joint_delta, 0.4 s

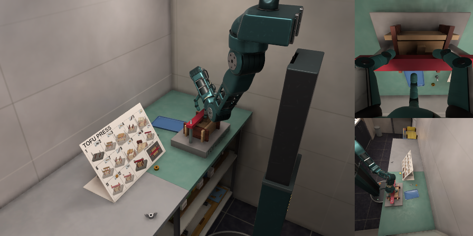R joints 42 23 92 -38 -103 -110, 360 -337 173, 5 1 -100, 56 82 4, 81, tips 0 -54 152, 47 27 152, -33 19 153. Torso joints 835. Base. Camera -171 987 1001, 40 -75 -53, -89 -47 -1

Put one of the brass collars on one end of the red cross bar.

R500516535491460467499t500499500i500500500m500500499
